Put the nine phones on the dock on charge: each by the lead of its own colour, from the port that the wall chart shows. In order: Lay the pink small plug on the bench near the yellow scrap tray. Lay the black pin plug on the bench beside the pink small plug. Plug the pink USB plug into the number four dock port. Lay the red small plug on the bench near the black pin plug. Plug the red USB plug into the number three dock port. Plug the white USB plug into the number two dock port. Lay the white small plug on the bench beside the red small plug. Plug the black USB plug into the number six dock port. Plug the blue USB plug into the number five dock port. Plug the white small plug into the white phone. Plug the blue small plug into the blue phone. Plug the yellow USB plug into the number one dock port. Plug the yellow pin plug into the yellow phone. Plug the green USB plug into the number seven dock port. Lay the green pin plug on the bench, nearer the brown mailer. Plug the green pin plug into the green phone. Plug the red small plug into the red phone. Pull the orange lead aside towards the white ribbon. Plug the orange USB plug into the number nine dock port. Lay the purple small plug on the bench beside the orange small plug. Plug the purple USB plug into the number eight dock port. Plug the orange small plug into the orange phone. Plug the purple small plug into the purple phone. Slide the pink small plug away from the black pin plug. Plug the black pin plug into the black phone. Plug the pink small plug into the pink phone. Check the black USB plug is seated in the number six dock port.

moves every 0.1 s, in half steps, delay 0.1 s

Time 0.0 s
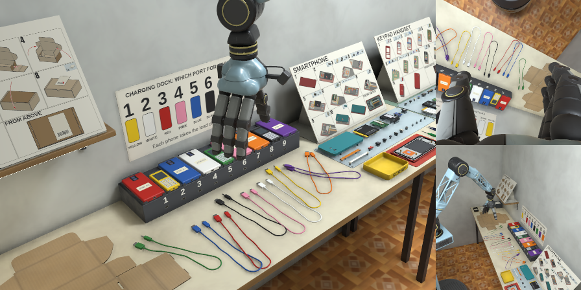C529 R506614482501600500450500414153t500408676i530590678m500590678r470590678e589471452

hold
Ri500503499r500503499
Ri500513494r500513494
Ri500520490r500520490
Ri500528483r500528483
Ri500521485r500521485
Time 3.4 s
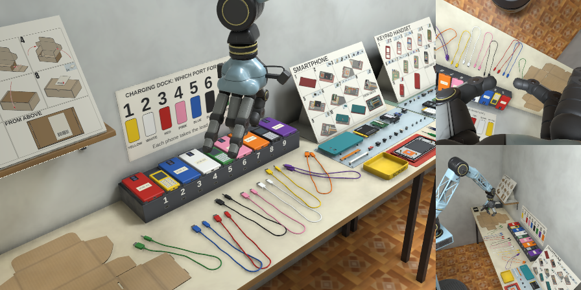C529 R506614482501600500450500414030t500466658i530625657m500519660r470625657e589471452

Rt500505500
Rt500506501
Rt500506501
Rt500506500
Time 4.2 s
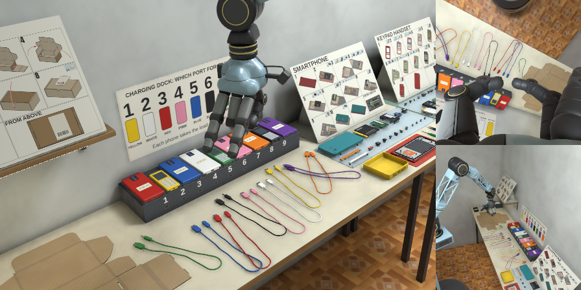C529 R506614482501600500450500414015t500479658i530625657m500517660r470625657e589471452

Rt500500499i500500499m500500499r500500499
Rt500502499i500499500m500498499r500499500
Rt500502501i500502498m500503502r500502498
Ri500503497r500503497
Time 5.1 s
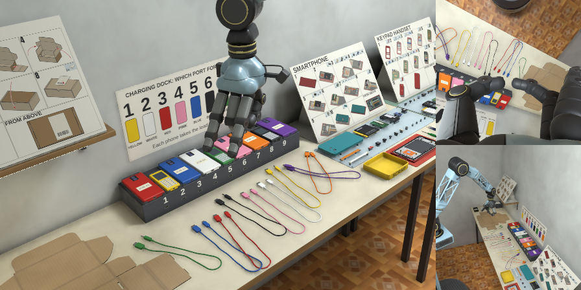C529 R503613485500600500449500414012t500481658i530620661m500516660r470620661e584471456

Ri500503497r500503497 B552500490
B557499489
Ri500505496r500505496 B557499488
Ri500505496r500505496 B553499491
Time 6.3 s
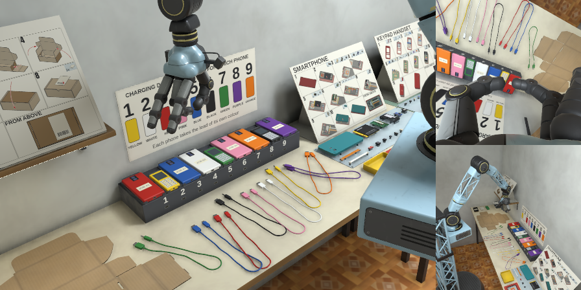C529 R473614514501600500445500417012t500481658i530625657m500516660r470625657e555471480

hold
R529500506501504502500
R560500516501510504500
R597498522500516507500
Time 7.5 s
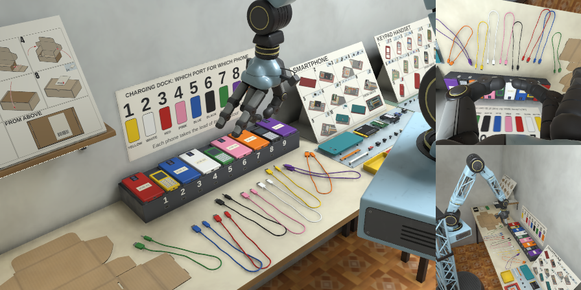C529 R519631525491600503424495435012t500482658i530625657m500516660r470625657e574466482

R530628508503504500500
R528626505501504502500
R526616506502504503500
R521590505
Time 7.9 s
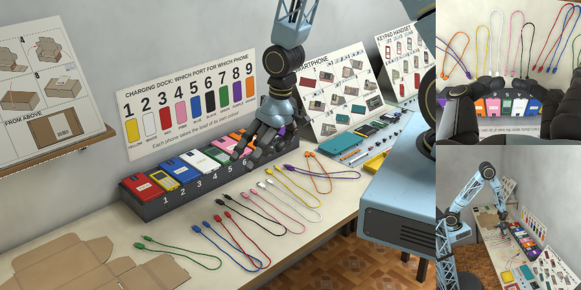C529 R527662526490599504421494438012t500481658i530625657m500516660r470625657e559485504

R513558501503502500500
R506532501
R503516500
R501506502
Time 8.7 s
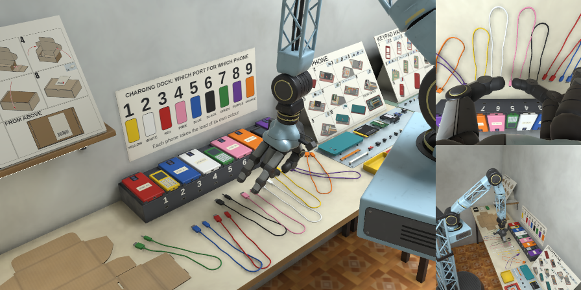C529 R530674527489599505421495439012t500481658i530625657m500516660r470625657e554492509

Re489498505
Re485496510
R500502500e483498514
Re482498516
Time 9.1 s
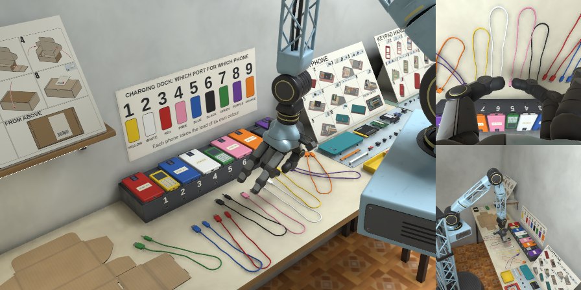C529 R530674527490599505421495439012t500481658i530625657m500516660r470625657e552491511

Re480496517
Re477496516
Re476498517
Re477498519
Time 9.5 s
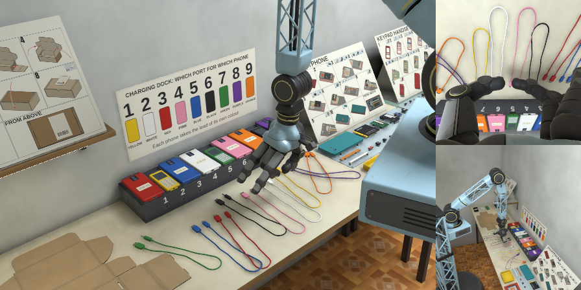C529 R530674527490599505421495439012t500481658i530625657m500516660r470625657e547491515

Re477498519
Re478498518
Re480498517
Re480498517
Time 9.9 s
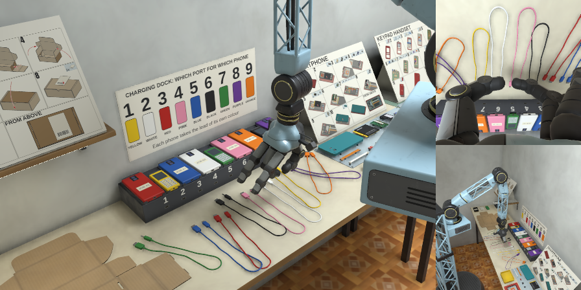C529 R530674527490599505421495439012t500481658i530625657m500516660r470625657e544490518

Re482498516
Re484498512
Re487498509
Re489498508
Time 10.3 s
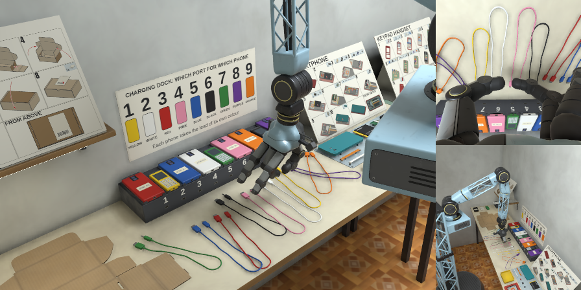C529 R530674527490599505421495439012t500481658i530625657m500516660r470625657e540490522

Re490498507
R500498500e493498505
Re494498502
hold
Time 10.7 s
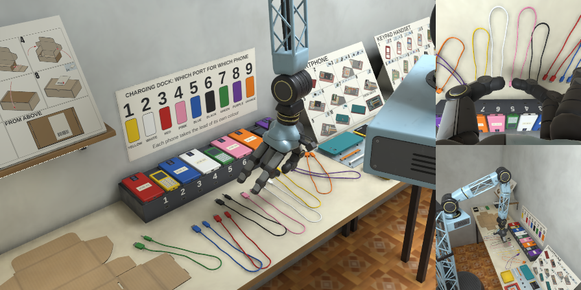C529 R530674527489599505421495439012t500481658i530625657m500516660r470625657e538490523

R500498500
hold
hold
hold
R480514517t500498500m500501500
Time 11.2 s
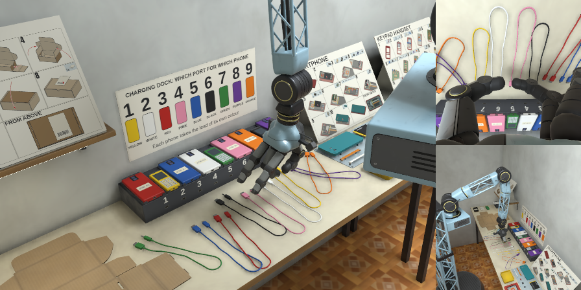C529 R530674527489599505421495439012t500481658i530625657m500516660r470625657e537490523

R457530536500496500500
R437546552500494500500
R428552561500494500500m500501500
R441542552500496500500
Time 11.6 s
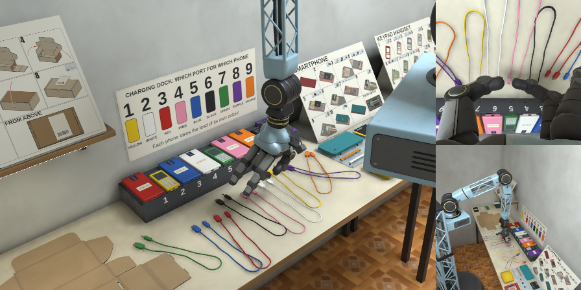C529 R521680534489599505422495437014t500480658i530625657m500517660r470625657e535496526

R459528536500496500500
R477516519
R490508510
R496502505
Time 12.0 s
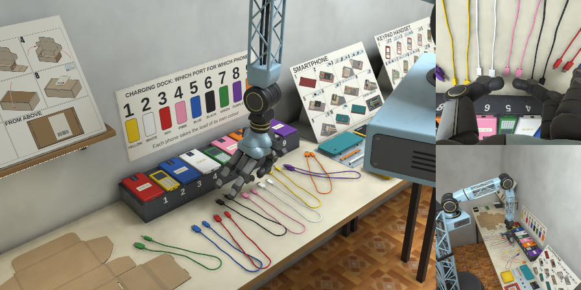C529 R511687543490599504424495435015t500480658i530625657m500518660r470625657e534505528

hold
hold
R506520491501510502500t500501499m500499499
R510540483501520502500t500503499i500496504m500496498r500496504
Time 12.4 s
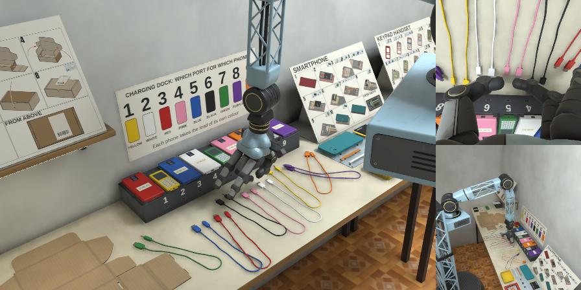C529 R511688543489599504424495435015t500480658i530625657m500518660r470625657e534505529

R508550484502518499500t500501500i500500501m500499500r500500501
R504548492502510499500t500502499i500497502m500497499r500497502
R505538497t500500501i500501499m500501501r500501499
R503526498i500503497r500503497
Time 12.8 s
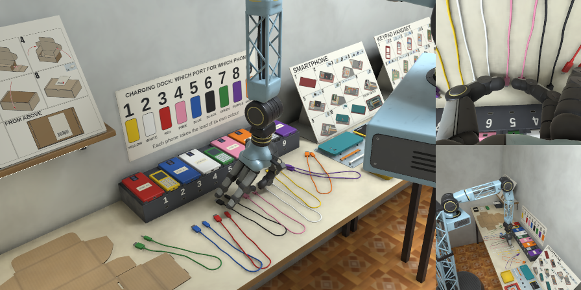C529 R513698541490599506417495445011t500481657i530621660m500515659r470621660e528516528

R500516500i500505496r500505496
R497508500i500505496r500505496
Ri500503497r500503497
Ri500499500r500501499
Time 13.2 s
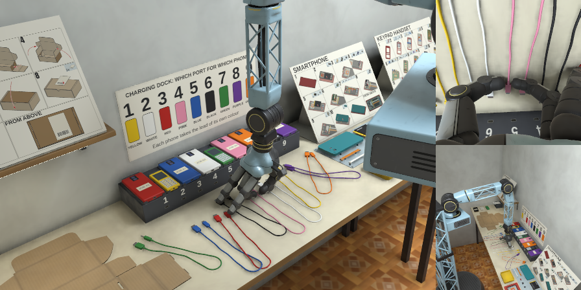C529 R513701541490599506417495445012t500481658i530625657m500516660r470624657e527518528

Ri500498501r500501499
Ri500498502
Ri500497502
Ri500506494
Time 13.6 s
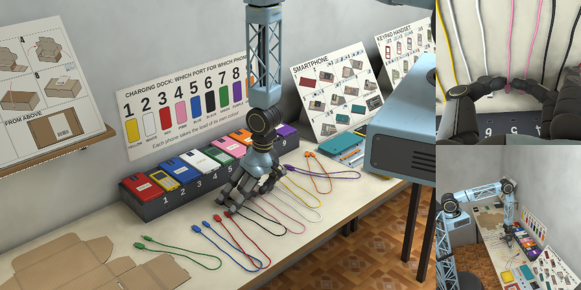C529 R513701541490599506417495445012t500481658i530620661m500516660r470623659e528518529

Rt500501500i500505495m500499500
Rt500505500i500504496m500495500
hold
Rm500495500
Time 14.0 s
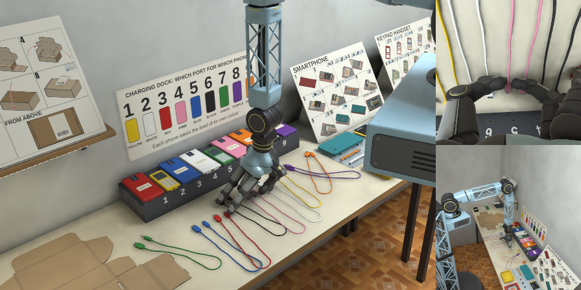C529 R513701541490599506417495445009t500483658i530625657m500515660r470623659e528518528

Rt500504500m500495500
R499502498t500501500m500495500
Rt500499500m500499500
Rt500505497i500499502m500492495r500500499
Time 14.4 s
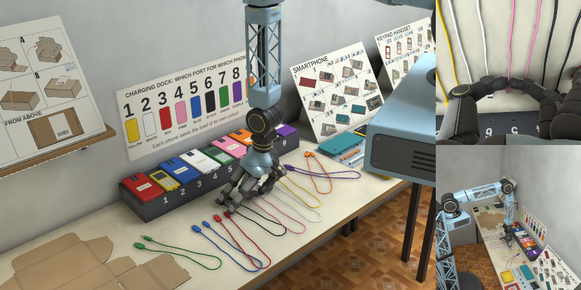C529 R513701541490599507417495445002t500486658i530625656m500510660r470623659e527518528

Rt500510494i500496504m500485490r500497503
Rt500514492i500493506m500479486r500493506
Ri500493506r500492506
R499492498i500492506r500491506
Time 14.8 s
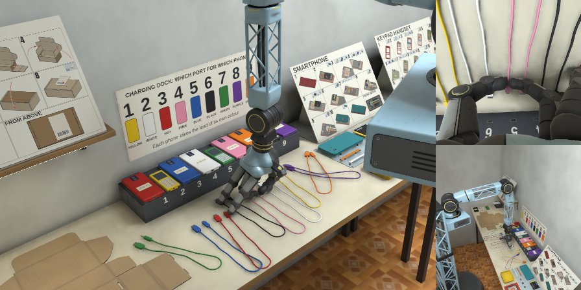C529 R513701541490599506417495445000t500488657i530620661m500507659r470618663e527518528

R502478499t500512493i500492506m500481488r500492506
R503466500500502500500i500492506r500492505
R500460500t500513492i500492505m500480487r500492505
R500468500t500513492i500492505
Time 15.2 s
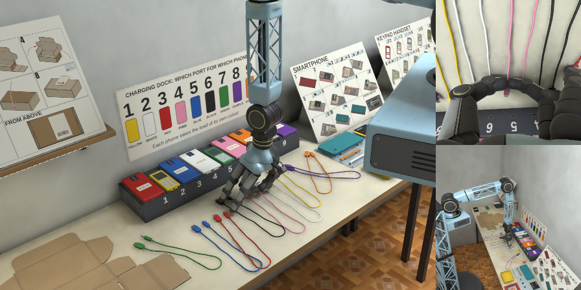C529 R513697541490599506417495445000t500488657i530612667m500507659r470610668e528514528

R498480501i500492505r500493504
R500492500i500492505r500494503
Rt500513492i500493504
Rr500496502
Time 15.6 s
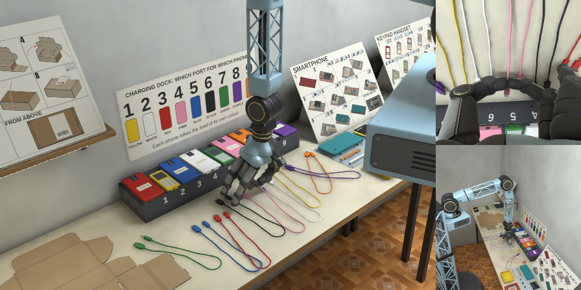C529 R513692541490599506416495445000t500488657i530603673m500507660r470601674e529509527

Rm500479486r500496502
hold
hold
R521482502500510500500
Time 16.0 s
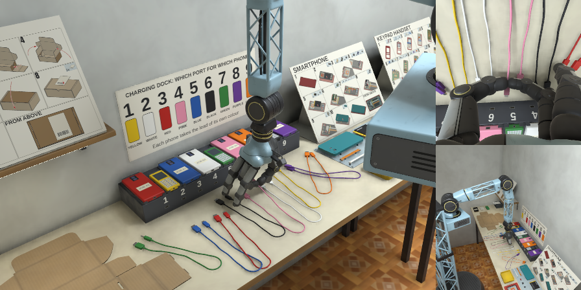C529 R513692541490599506416495445000t500488658i530598675m500507660r470597676e529509527

R548466505498524501500
R575458508500538503500e558458523
R593464510498548504500
R603476510498556504500
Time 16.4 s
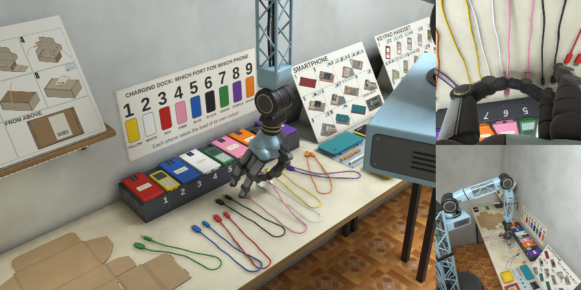C529 R522686542490599508409494460000t500488658i530598675m500507660r470596676e536503529

R608490507498560504500
R608498497500562503500
R608502487500562503500
R606506474501562504500
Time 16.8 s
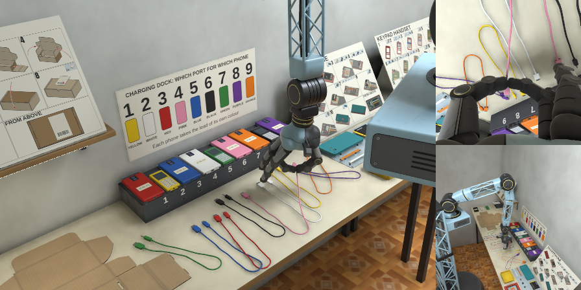C529 R545683543491599511400491504000t500488658i530598675m500507660r470596676e554499537

R603510466501560504500
R599520457500558503500
R591532452501556502500e591552538
R581548452501550502500e591574538
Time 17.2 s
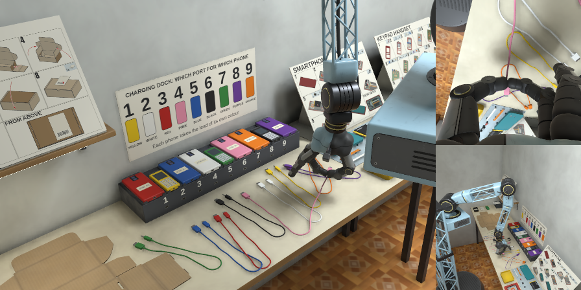C529 R568685535495599515413488548000t500488658i530598675m500507660r470596676e573503545

R568558461501540502500
R544552476501526502500
R519540489501512502500
R507526495
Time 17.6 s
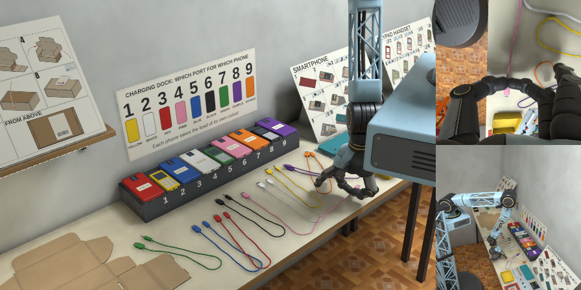C529 R582696527498599517432486572000t500488658i530598675m500507660r470596676e590519552

R503514498
R502506499
R500502500500502500500
hold
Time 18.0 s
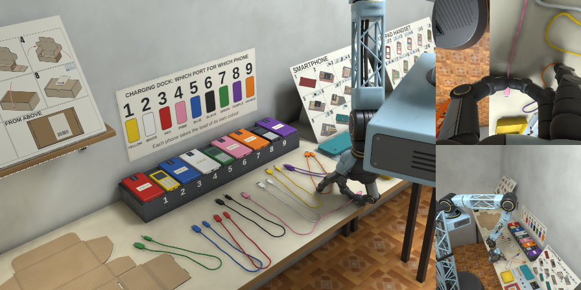C529 R583700527498599517433486573000t500488658i530599675m500507660r470596676e591523553

hold
Rt500511493i500501499m500482488r500502499
Rt500502496i500511493m500495494r500513493
Rt500491501i500516490m500510499r500521487
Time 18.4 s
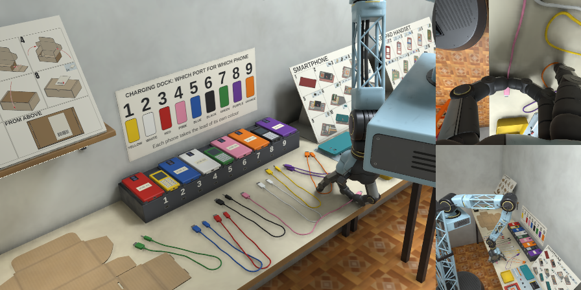C529 R583700527498598517434486573000t500488658i530600674m500507660r470597676e592523553

R500500500t500486502i500516490m500516500r500519488
Rt500486502i500515489m500517502r500515489
Rt500492500i500511491m500509501r500510491
Rt500495501
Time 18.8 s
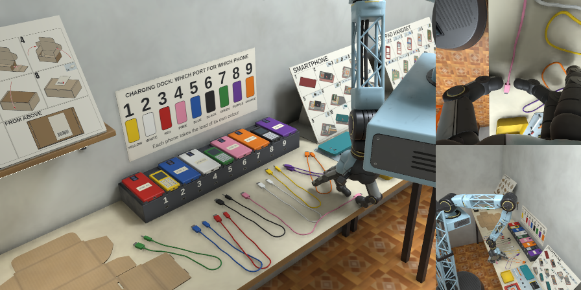C529 R583700527498599517434486574022t500477658i530619662m500522660r470620661e591523553

Rt500497501
Rt500498500
Rt500498500
hold
R500498500
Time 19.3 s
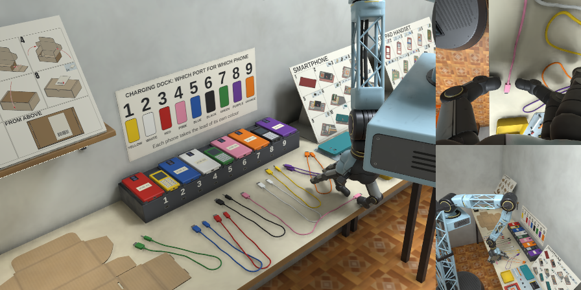C529 R583700527498599517434486574026t500474657i530624657m500523660r470624657e591523553

R500496500
R500494500t500501500
R496472501500498500500r500500501
R488438501500492500500
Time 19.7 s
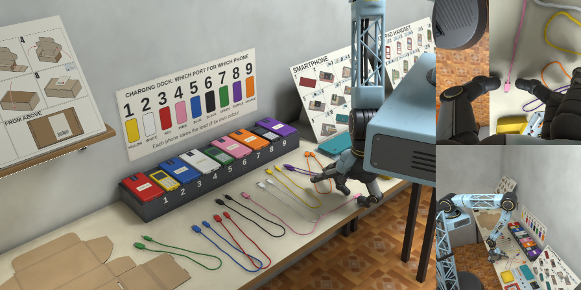C529 R583699527498599517434486573027t500474658i530624657m500523660r470624657e591522553

R465430503499478498500
R431452507499458498500r500499500e419440472
R408476509498444497500e400462470
R402492511499440496500r500501499
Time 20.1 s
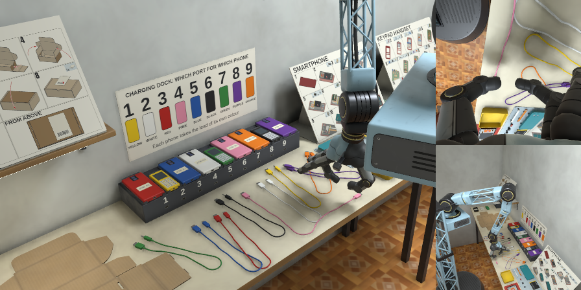C529 R572687528495599516418487556026t500474658i530624657m500523660r470623659e581508548

R401498509500440497500r500503497
R399502510499440498500r500503497
R399502510498440497500r500504496
R402500511500440497500r500503497
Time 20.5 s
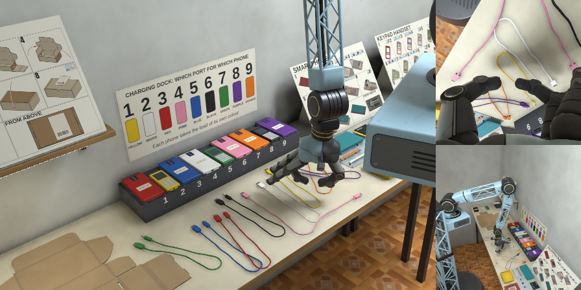C529 R551687530491599512402489514026t500474658i530624657m500523660r470620661e558505541

R401500509500440497500r500503497
R401500509500440497500
R401500509502440499500r500503497
R401500509502440499500r500503497
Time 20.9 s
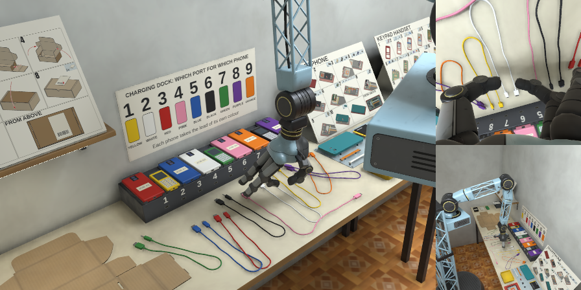C529 R529687532489599507406491468026t500474658i530624657m500523660r470619662e541503532

R402502511500440497500r500503497
R402502511502440499500r500503497
R401500509502440499500r500503497
R404500510502440499500r500504496
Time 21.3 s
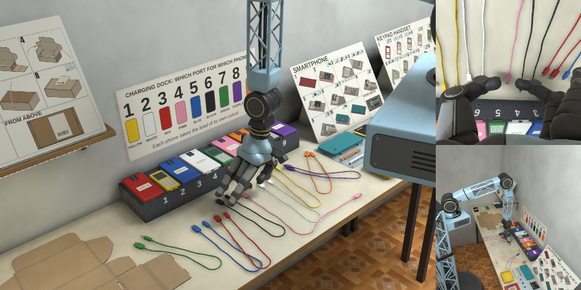C529 R505687535488599502435493425026t500474658i530624657m500523660r470616664e530505526

R415500509503450500500
R439500507503464500500r500506495
R462500502502478499500
R481500501500488500500
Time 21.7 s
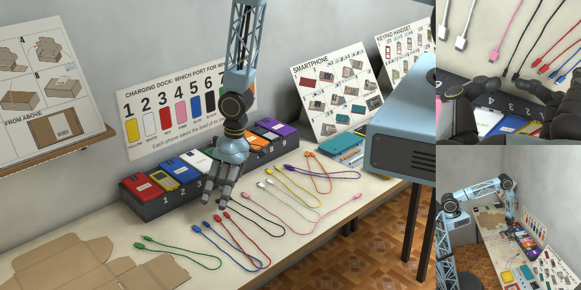C529 R492688536489599500458495409026t500474658i530624657m500523660r470616664e528507525

R491500501r500505496
Rr500505496
Rr500505496
Rr500504496
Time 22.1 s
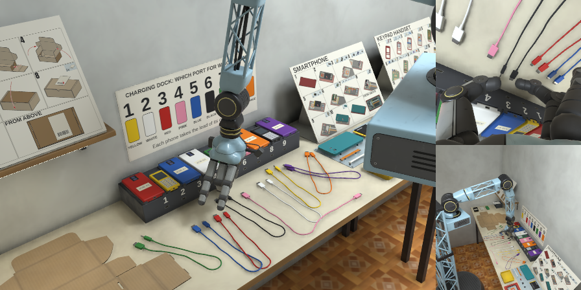C529 R490688536488599499462495408026t500474658i530624657m500523660r470622660e528508525

Rr500503497
R500500500500498500500
hold
hold
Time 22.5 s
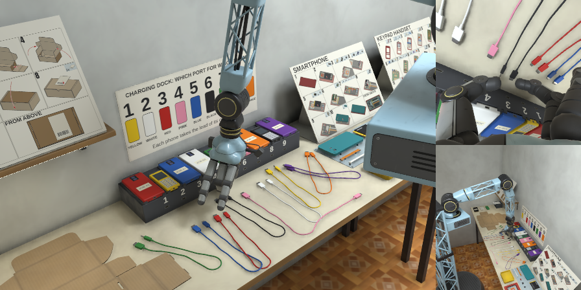C529 R490688536488599499462495408026t500474658i530624657m500523660r470624657e528508526

R513520498500498500500m500499500
R525540497500496500500t500502500i500498502m500496499r500498502
R523550498t500501500i500501500m500499500r500501500
R513548501501498502500t500502500i500500501m500498500r500499500
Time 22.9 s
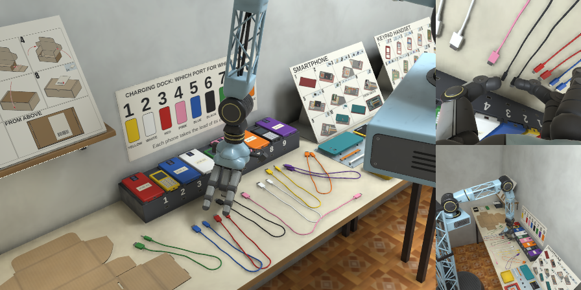C529 R493693536489599499464495407023t500475658i530624658m500521659r470624658e528512527

R504538499i500501499m500501500r500500499
R502526499t500501500r500501499
R502514499i500501499r500505496
R500508500
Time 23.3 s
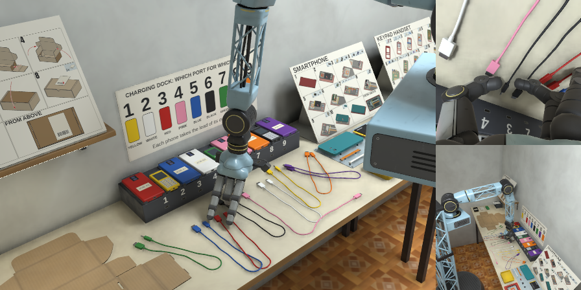C529 R494701536488599499465495407022t500476658i530625657m500522659r470621660e526519528

Rr500502498
Rm500500501
hold
Rt500499501
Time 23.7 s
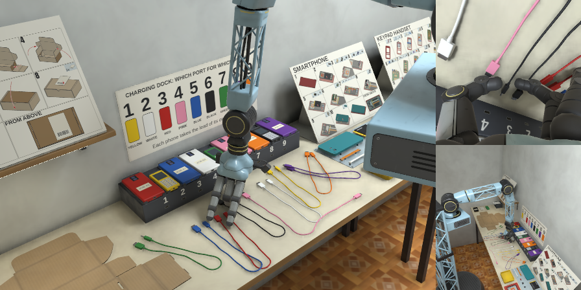C529 R494701536488599499465495407022t500477657i530625657m500522660r470624657e526520528

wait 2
Rt500503501m500496500
Rt500504501m500495500
Rm500495500
Rt500504501m500495500
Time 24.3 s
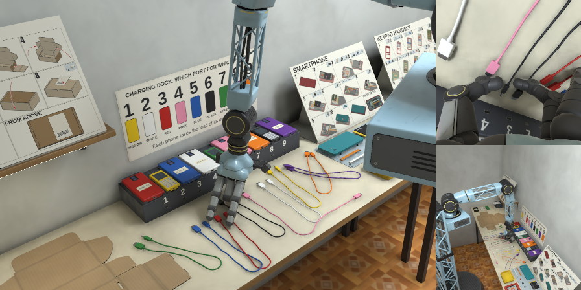C529 R494701536488599499465495407016t500479657i530625657m500518660r470624657e526520528

Rm500495500
Rt500503501m500495500
Rt500503500m500495500
Rt500504500m500495500
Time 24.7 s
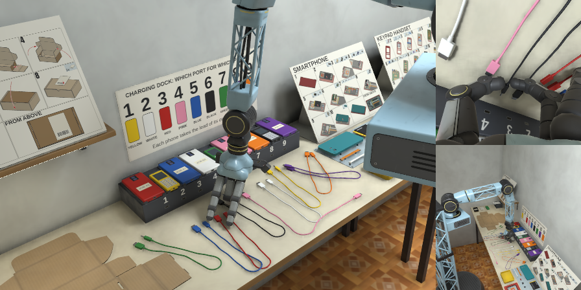C529 R494701536488599499465495407007t500482658i530625657m500513660r470624657e526520528

Rt500504500m500495500
Rt500504500m500495499
Rt500504500m500495500
Rt500504500m500495500
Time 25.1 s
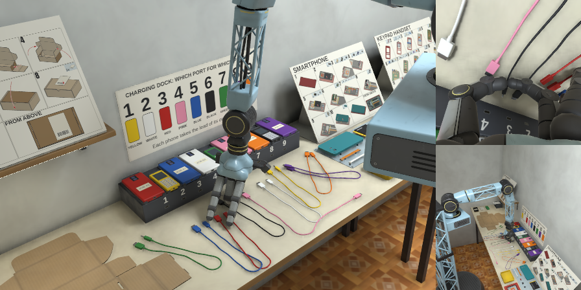C529 R494701536488599499465495407000t500486658i530625657m500507660r470624657e526520528

Rt500502499i500499501m500496498
Rt500503498i500496503m500494496r500497503
R500498500i500494505r500495504
R502488499i500494505
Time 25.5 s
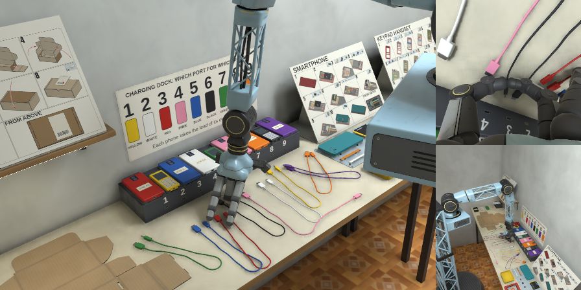C529 R494701536488599499465495407000t500487658i530622659m500507661r470623658e526520528

R500474500t500504498i500495504m500493496
R500460500i500494504r500494504
R502462499t500505497i500492506m500492495r500492506
R500474500i500492505m500491495r500492506
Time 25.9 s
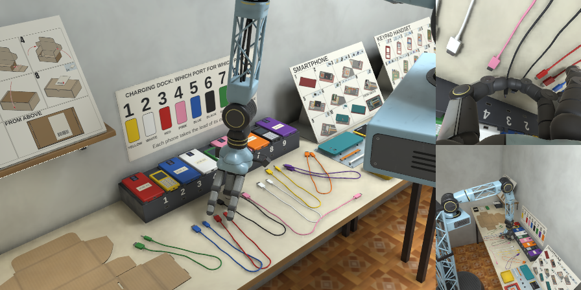C529 R494695536488599499465495407000t500487658i530615664m500506661r470616663e527515527

R500488500t500506497i500492505m500490494r500492505
Ri500492505r500492505
Ri500492504m500489493r500492505
Ri500492504m500489494r500492505
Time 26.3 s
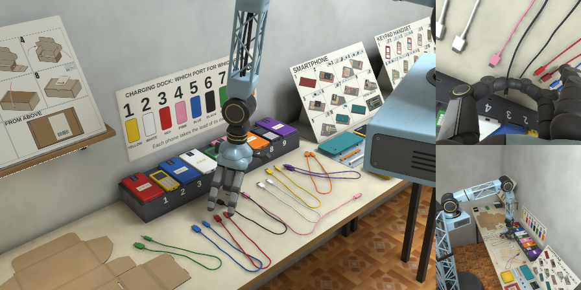C529 R494692536488599499465495407000t500487658i530605671m500506661r470606670e528512527

Ri500492504r500492504
Rr500494503
Rt500507496i500496502m500489493r500495502
R512490504500510500500
